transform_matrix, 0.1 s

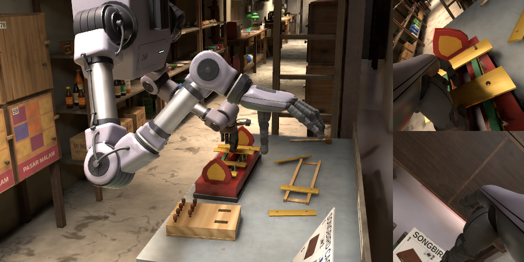R 522 -326 439, 36 1 -93, 92 14 36, 96, tips 15 -12 123, 26 105 124, 5 106 125, -16 106 122, -40 102 103. L 188 543 94, 0 -4 -100, 17 -99 4, 20, tips 15 -22 110, 23 -69 110, 5 -45 63, -12 -43 56, -28 -40 51. Base. Camera 618 -1226 728, -30 91 -29, 95 31 -3
right matrix: -0.132 0.925 0.357 0.522 0.990 0.138 0.008 -0.326 -0.042 0.355 -0.934 0.439; gripper: 0.096; thumb: 0.015 -0.012 0.123; index: 0.026 0.105 0.124; middle: 0.005 0.106 0.125; ring: -0.016 0.106 0.122; little: -0.040 0.102 0.103
left matrix: 0.986 0.166 -0.002 0.188 0.166 -0.985 -0.041 0.543 -0.009 0.041 -0.999 0.094; gripper: 0.020; thumb: 0.015 -0.022 0.110; index: 0.023 -0.069 0.110; middle: 0.005 -0.045 0.063; ring: -0.012 -0.043 0.056; little: -0.028 -0.040 0.051
base: 0.000 0.000 0.000

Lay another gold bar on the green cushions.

left matrix: 0.986 0.166 -0.002 0.186 0.166 -0.985 -0.041 0.544 -0.008 0.040 -0.999 0.093; gripper: 0.005; thumb: 0.020 -0.051 0.095; index: 0.021 -0.044 0.094
